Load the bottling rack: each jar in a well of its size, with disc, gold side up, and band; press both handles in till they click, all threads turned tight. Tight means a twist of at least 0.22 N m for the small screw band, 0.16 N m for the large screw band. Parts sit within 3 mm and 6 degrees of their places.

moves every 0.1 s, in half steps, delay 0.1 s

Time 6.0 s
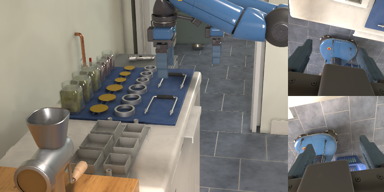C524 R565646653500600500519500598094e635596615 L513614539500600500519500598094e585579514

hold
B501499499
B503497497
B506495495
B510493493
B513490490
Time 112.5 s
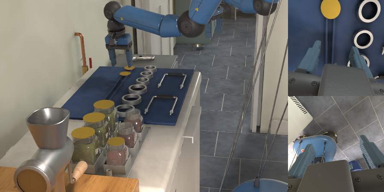C524 R578658781500600500561500580094e624608716 L471655673507599515594499465061e538602624

L498514576502516502500
L499508546502510500500
L501504522
L500500506502502502500
hold
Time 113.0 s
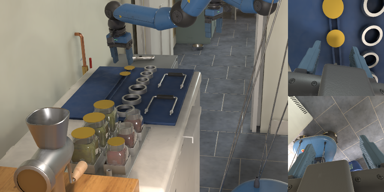C524 R578658781500600500561500580094e624608716 L471658688508598515589499455061e532596634

hold
L500514502
L502528504
L504538506
L504544508
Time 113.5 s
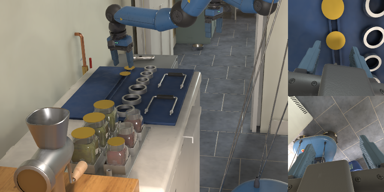C524 R579658781500600500561500580094e624608716 L472662689508598515589500454061e533596635

L502540506
L502528504
L502518502
L502512502500500500482
hold
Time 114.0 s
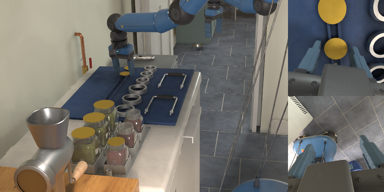C524 R578658781500600500561500580094e624608716 L472671690508598515589500454061e531594636

L500502500
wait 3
L500500500500500500495
hold
hold
L500484496
L501468486500496500500
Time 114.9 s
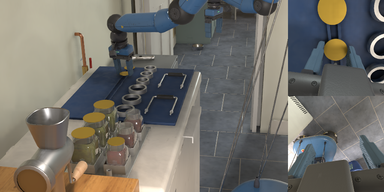C524 R579658781500600500561500580094e624608716 L472671690508598515589500454047e531594637

L507462452500490498500
L509464414500484496500
L510470388500480496500
L513476379498478498500
L513480375498476498500
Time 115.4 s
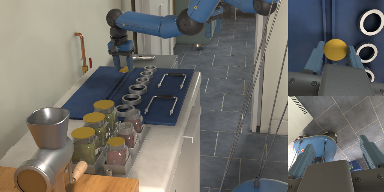C524 R579658781500600500561500580094e624608716 L473662674508598517594499465047e539602625

L513480375498476498500
L513480375498476498500
L513482373498476498500
L511482372500476500500
L511482374500476502500
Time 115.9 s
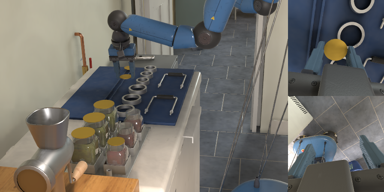C524 R579658781500600500561500580094e624608716 L477656639505598518599498487047e551610610

L513482373498476502500
L513480373498476500500
L511480374498476502500
L511482374498474502500
L511482372498474502500
